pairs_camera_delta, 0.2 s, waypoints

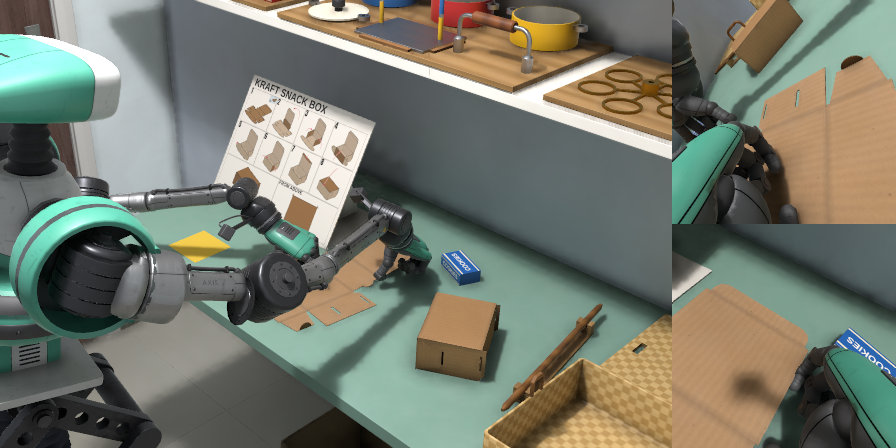R 119 103 1805, -24 77 59, 73 -25 63, 36, tips 15 12 111, 15 82 112, 6 44 75, -10 40 67, -22 39 60. L -68 122 1794, 17 84 52, -88 -11 47, 19, tips 17 -23 105, 17 -71 107, 6 -43 74, -10 -40 66, -21 -39 60. Base. Camera 984, 0 -87 -49

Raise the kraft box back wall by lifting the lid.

R: position x=-6 y=+0 z=+2 rotation rx=+5.5 ry=-2.1 rz=+5.7 grip=+1 thumb thumb_x=+0 thumb_y=+0 thumb_z=+0 index index_x=+1 index_y=-1 index_z=+0 middle middle_x=+0 middle_y=+0 middle_z=+0 ring ring_x=+0 ring_y=+0 ring_z=+0 little little_x=+1 little_y=+0 little_z=+0 | L: position x=-1 y=+14 z=+5 rotation rx=-0.6 ry=+0.1 rz=+0.0 grip=+5 thumb thumb_x=+4 thumb_y=+3 thumb_z=+4 index index_x=+0 index_y=+0 index_z=+0 middle middle_x=+0 middle_y=+0 middle_z=-1 ring ring_x=+0 ring_y=+0 ring_z=+0 little little_x=+0 little_y=+0 little_z=+0 | base forward=+0 left=+1 turn_left=+0.0
